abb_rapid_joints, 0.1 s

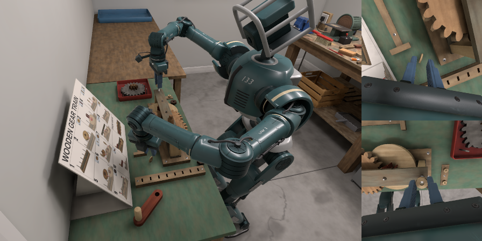R joints 116 53 -101 111 -72 94 -133, 410 -221 148, 0 0 -100, 18 -98 0, 24. L joints 93 32 -92 80 -72 87 -77, 507 125 62, -15 -21 -97, -82 57 0, 22. Torso joints 310. Base. Camera 569 712 694, -22 -74 -63, -97 25 4
T_ROB_R: MoveAbsJ [116.2,52.7,-101.2,111.1,-71.6,93.6,-132.9], vmax, fine, tool0;
T_ROB_R: g_MoveTo 24.2;
T_ROB_L: MoveAbsJ [93.4,32.4,-91.9,80.4,-72.5,87.0,-77.3], vmax, fine, tool0;
T_ROB_L: g_MoveTo 22.0;
Set_torso [309.6];
Set_base [0.0,0.0,0.0];

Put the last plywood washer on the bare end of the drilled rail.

T_ROB_R: MoveAbsJ [115.6,52.8,-101.5,111.5,-72.2,92.9,-132.8], vmax, fine, tool0;
T_ROB_R: g_MoveTo 14.5;
T_ROB_L: MoveAbsJ [91.5,31.5,-92.4,79.2,-73.5,86.5,-82.4], vmax, fine, tool0;
Set_base [0.0,-0.1,0.0];
